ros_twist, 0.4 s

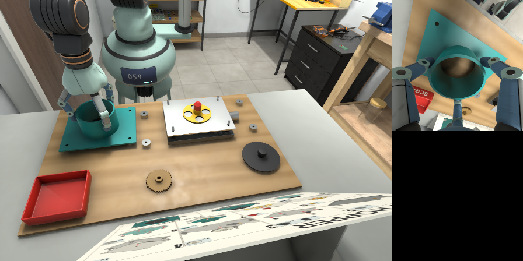R 442 -83 72, 1 -1 -100, -5 100 -1, 95, tips 0 -57 146, 48 27 146, -47 27 146. Base. Camera 915 94 470, -69 14 -71, 15 99 5

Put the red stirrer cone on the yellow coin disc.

twist: {linear: {x: 0.000, y: 0.000, z: 0.000}, angular: {x: 0.00, y: 0.00, z: 0.00}}
gripper: {position: 0.076}
thumb: {thumb_x: 0.000, thumb_y: 0.045, thumb_z: -0.004}
index: {index_x: -0.058, index_y: -0.033, index_z: -0.010}
middle: {middle_x: 0.057, middle_y: -0.033, middle_z: -0.010}
cmd_vel: {linear: {x: 0.000, y: 0.000}, angular: {z: 0.000}}
